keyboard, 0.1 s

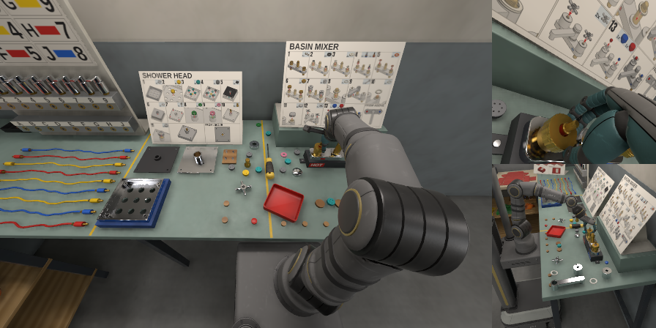R 295 445 457, 0 100 0, 55 0 83, 19, tips 3 25 102, 21 60 106, 5 53 104. Base. Head 0 50. Camera 1332, 0 77 64, 100 0 0

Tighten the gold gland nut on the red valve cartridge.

> x2 thumb -2 -13 3 index 1 10 1 middle 0 9 2
